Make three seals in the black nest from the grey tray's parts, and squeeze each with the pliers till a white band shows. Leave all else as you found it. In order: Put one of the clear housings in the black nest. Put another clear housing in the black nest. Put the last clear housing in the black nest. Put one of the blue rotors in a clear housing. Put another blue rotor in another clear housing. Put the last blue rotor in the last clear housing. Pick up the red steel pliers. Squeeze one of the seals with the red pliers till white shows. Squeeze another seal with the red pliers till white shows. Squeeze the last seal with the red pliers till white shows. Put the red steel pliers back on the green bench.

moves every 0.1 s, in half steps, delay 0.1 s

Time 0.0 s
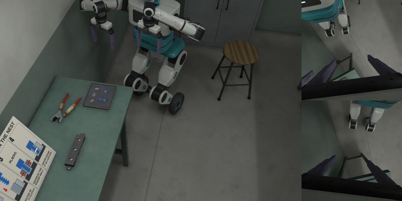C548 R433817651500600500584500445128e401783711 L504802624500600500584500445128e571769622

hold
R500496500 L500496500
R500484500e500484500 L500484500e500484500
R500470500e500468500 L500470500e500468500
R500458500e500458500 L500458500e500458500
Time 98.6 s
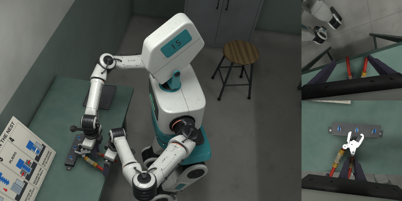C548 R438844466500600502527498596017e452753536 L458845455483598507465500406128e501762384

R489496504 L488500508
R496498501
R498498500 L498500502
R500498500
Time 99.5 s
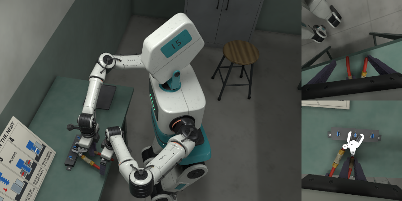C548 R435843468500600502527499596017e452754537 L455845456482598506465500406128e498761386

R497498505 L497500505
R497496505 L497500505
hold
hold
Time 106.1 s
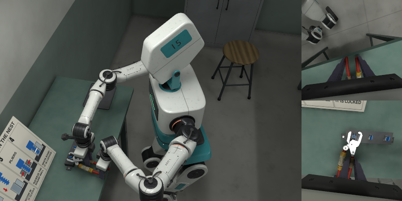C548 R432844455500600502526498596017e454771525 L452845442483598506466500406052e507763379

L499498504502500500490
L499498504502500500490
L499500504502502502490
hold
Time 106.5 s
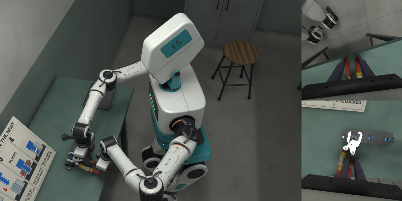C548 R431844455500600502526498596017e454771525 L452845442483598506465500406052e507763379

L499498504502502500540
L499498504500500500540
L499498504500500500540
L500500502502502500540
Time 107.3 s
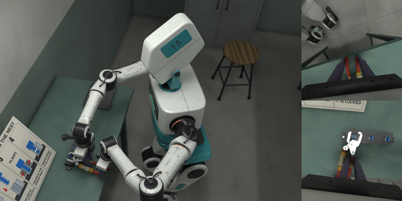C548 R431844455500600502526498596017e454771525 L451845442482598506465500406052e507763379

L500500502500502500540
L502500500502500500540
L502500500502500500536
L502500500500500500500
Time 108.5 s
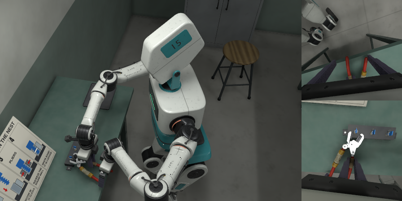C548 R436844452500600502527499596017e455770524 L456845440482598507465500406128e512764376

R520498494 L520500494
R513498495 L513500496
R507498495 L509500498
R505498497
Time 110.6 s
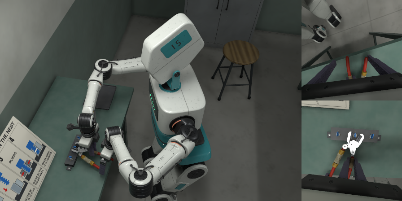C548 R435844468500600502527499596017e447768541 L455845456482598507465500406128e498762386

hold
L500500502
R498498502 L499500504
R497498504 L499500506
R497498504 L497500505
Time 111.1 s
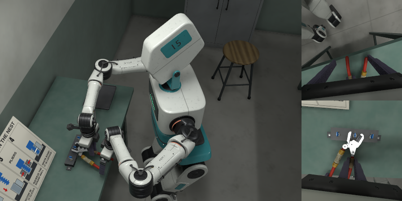C548 R435844468500600502527499596017e447768541 L455845456482598507465500406128e498762386

R497498504 L497500504
hold
hold
L502500502500500500460
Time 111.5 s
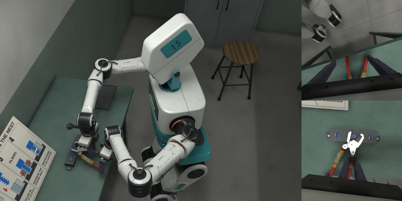C548 R435844469500600502527499596017e447768542 L454845457482598507465500406128e497762386

L502500502500500500460
L500500500500500500460
hold
L500500500500500500460
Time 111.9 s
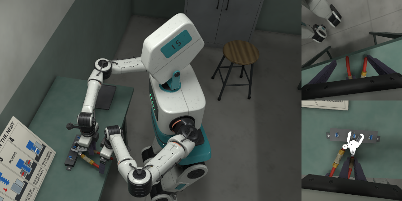C548 R434843469500600502527499596017e447768542 L454845457482598506465500406114e497762387

L500500502500500500460
L500500502500500500460
L500498502502500500460
L499498504502500500490
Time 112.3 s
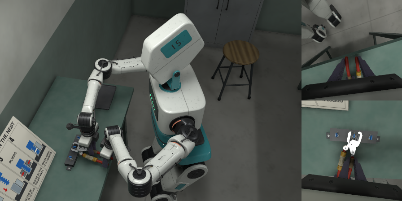C548 R434844469499600502526498596017e447768542 L454845457482598506465499406051e497762387

L499498504502500500490
L499500504500500500490
hold
hold
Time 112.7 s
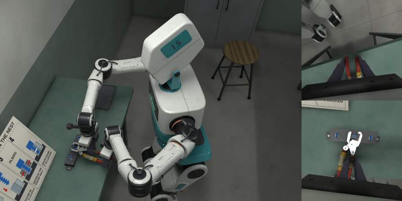C548 R434843469500600502526498597017e447768542 L454845457482598506466500406051e497762387

L500498502502502500500
hold
hold
hold
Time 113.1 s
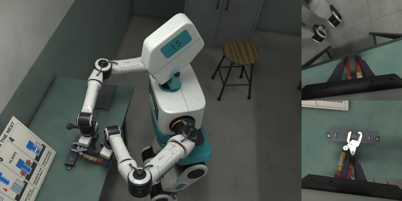C548 R434843469500600502526498596017e447768542 L454845457483598506465500406051e497762386

hold
L499500504502500500540
L499500504502500500540e500492502
L499500504502500500540e500492502
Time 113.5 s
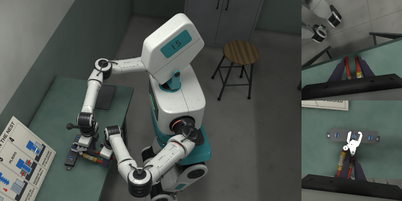C548 R434843469500600502526498596017e447768542 L454845457483598506465500406051e497762386

L502498502500500500540e500498500
L502500500500500500540
L500500500500500500536
L500500500
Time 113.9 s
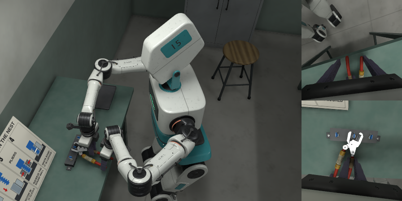C548 R435844469500600501527499596017e447768542 L454845457482598507465500406091e497761387

hold
hold
hold
R505498495 L507500497
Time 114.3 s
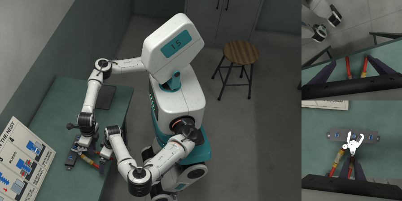C548 R435843469500600502527499596017e447768542 L454845457482598506465500406128e497761387

R515498489 L516500491
R526498485 L526498485
R532498484 L530498484
R529498487 L529500487
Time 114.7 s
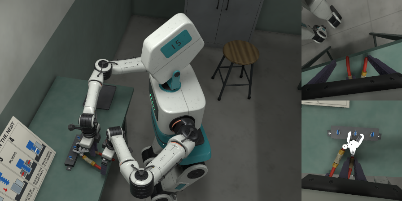C548 R438843467500600502527499596017e447768540 L457845455482598506465500406128e499761385

R522498490 L522500490
R516498493 L516500493
R509498496 L511500496
R505498497 L509500498
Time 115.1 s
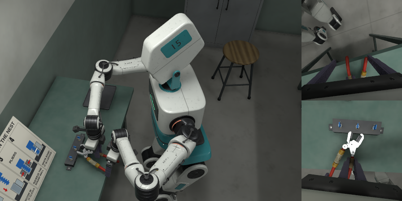C548 R443843465500600502527499596017e448767539 L462845453482598507465500406128e503762382

R502498498
hold
hold
hold
L493498482
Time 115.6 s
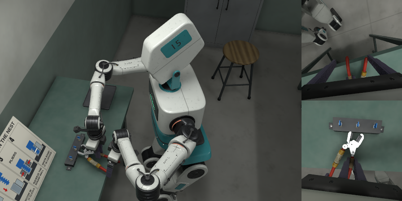C548 R443843465500600502527499596017e448767538 L463845453482598506465500406128e504762381

L486492467
L496466460
L505444456
L496448438
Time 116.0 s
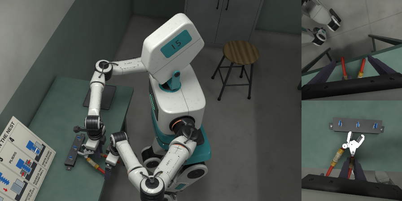C548 R443843465500600501527499596017e448767538 L462842447482598507465500406128e510762378

R500496500 L479466420e560500475
R500478500 L475482422500500500500
R499458506500496500500 L478490434
R482456529500482500500 L485492454
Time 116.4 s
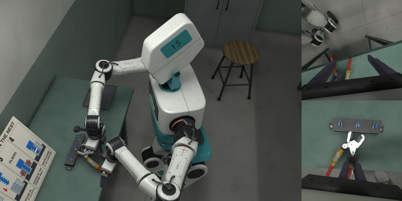C548 R443842465500600501527499596017e448766538 L459834432482598507465501406128e523762373

R459466553498468500500 L488494469
R443484572498458500500 L491496482
R435496581500450500500 L494498491
R432500582502448500500
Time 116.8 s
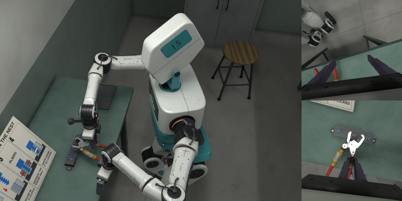C548 R436835475499600500506500600017e446763549 L456832424482598507465501406128e526763371

R432500582500448500500 L500500498
R432500584500448500500
R434500585500446500500
R434498585500446500500
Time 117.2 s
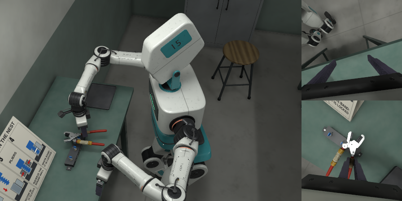C548 R421835493500600500466500594017e444765564 L456832423482598507465500406128e526763371

R432498584500448502500
R432498586500448502500
R433498589500446500500
R432496586500446500500
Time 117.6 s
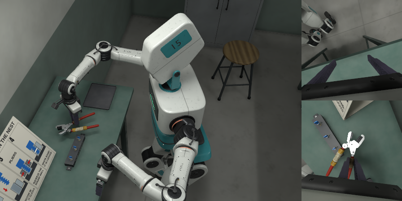C548 R406835512500600500432500573017e445767577 L456832423482598507465500406128e526763371

R432496584500448500500
R430498584500448502500
R430502586500448502500
R434508583500448502500
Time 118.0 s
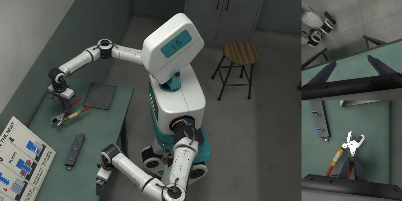C548 R391835531500600500409500541017e446769582 L456832423482598507465500406128e526763371

R442518574500452500500
R464540546502470500500
R487558516502488502500
R498554502
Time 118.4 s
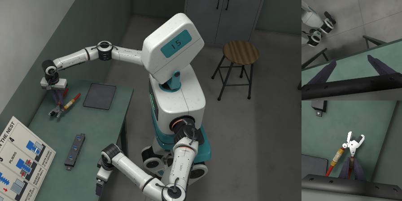C548 R379840547501600499400501510017e445773581 L456832423482598507465500406128e526763371

R500536498
R503520496
R503512496
hold
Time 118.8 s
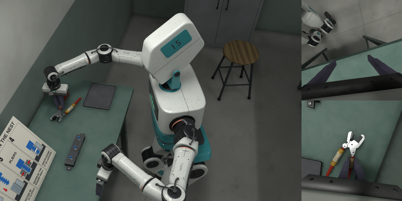C548 R379849547499600500400499508017e445777582 L456832423482598507465500406128e526763371

R500504500
R500502500
R500502500500500500500
hold
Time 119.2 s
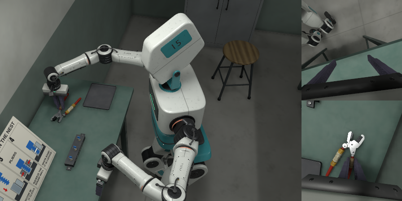C548 R379850547500600500400500508017e445777581 L456832423482598507465500406128e526763371

hold
R502502500500500500515
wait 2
R500502500
hold
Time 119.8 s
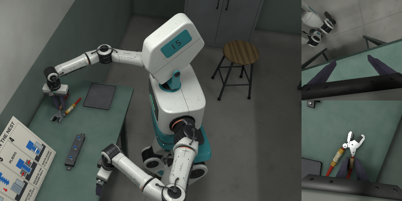C548 R379850546500600499400500508032e445777581 L456832423482598507465500406128e526763371

hold
R500496500
R500480500
R498460500
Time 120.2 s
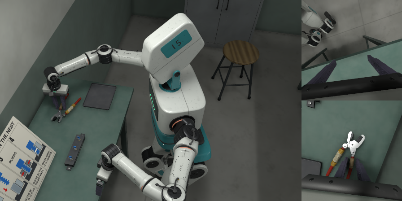C548 R379849547500600500400500508032e445777581 L456832423482598507465500406128e526763371

R500436500
R500418498500500500538
R502414500
R502422502
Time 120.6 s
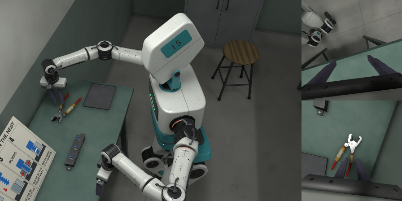C548 R379834546500600499400500508032e446771581 L456832423482598507465500406128e526763371

R500440502
R500458498
R500478498
hold
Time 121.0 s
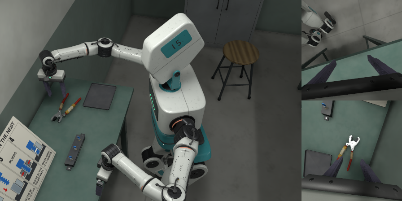C548 R379822547500600499400500508070e446765580 L456832423482598507465500406128e526763371

hold
hold
hold
hold
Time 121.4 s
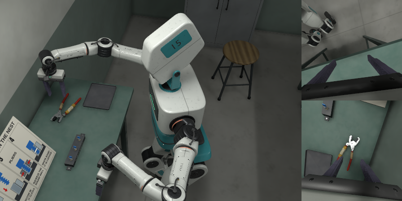C548 R379822547500600499400500508070e446765579 L456832423482598507465500406128e526763371

hold
hold
hold
hold
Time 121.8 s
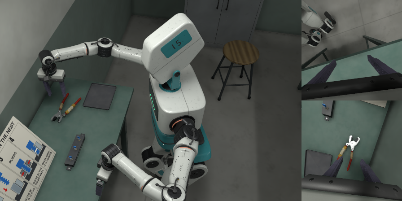C548 R379822547500600499400500508070e446765579 L456832423482598507465500406128e526763371

done
